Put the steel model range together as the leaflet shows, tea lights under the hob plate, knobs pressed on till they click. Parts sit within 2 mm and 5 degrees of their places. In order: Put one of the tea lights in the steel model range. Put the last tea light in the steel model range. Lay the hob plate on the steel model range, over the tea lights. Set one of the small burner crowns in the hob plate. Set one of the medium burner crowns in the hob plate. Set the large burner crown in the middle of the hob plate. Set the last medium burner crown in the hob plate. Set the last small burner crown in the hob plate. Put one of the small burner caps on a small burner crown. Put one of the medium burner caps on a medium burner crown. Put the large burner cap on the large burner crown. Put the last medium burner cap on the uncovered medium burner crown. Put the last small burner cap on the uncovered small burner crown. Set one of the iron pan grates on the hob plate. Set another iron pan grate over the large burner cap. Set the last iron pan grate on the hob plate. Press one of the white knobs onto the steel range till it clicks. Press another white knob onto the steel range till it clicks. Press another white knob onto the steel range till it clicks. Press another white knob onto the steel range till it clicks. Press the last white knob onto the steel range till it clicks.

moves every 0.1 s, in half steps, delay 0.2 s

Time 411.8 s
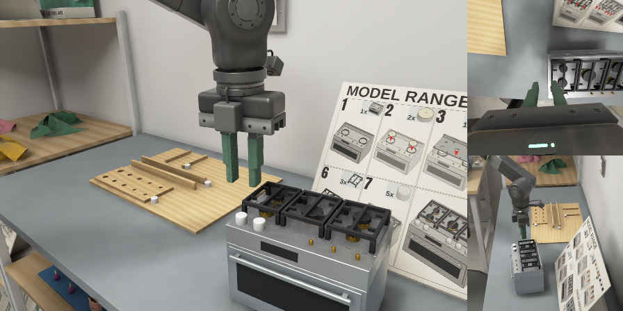C521 R500559374500600500587500451026e426446365

R471498607502466501500
R471498604503466500500
R471500604501468498500
R469502606500468500500
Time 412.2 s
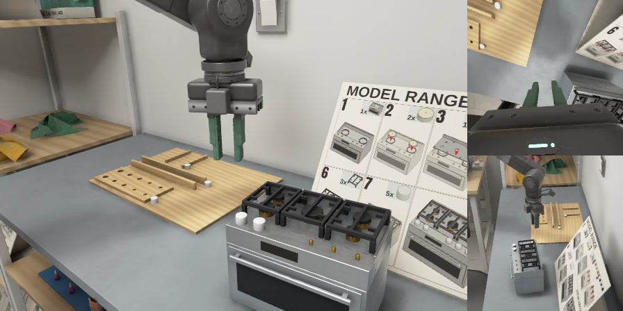C521 R495558397500600500596500473026e422446375

R469506606500468500500
R469514603502466501500
R471520601503466500500
R472530600501468498500
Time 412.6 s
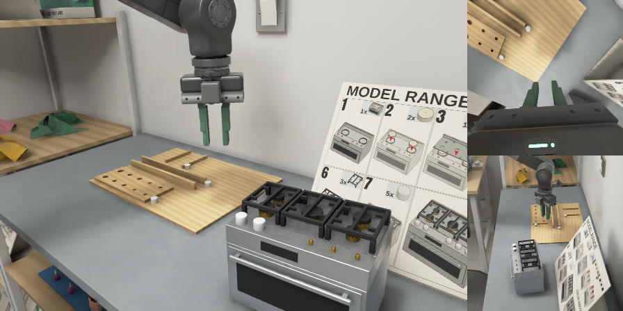C521 R489560420500600499600500497026e419448385

R473542596500470500500
R478558584500474500500
R481572568503480500500
R485580545503490500500
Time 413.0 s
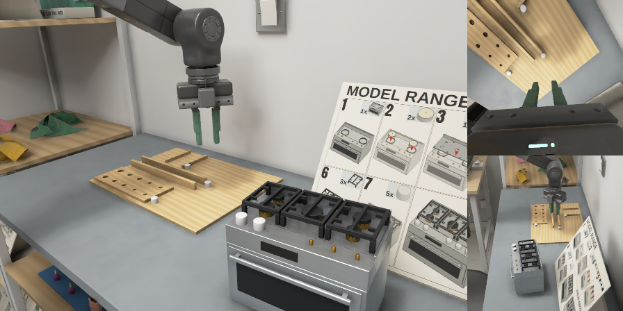C521 R483568441500600499598500521026e419455398

R492576525
R496558510
R499538502
R498518499
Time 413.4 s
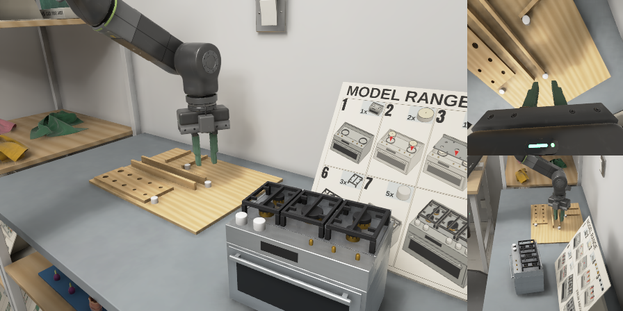C521 R481584450500600500596500527026e422465408

hold
hold
hold
hold
R498504499500486500500
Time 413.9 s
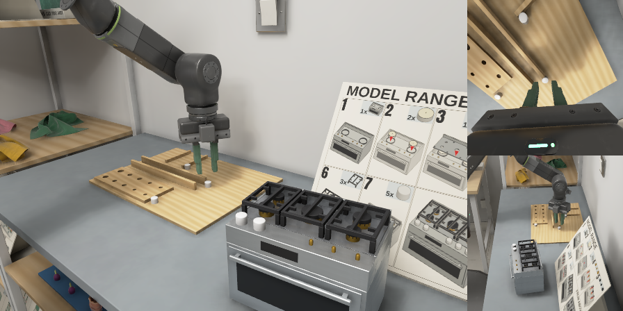C521 R481588450500600500596500527026e423468410

R498510499500474500500
R498514499500470500500
R498512499500470500500
R498512499500468500500
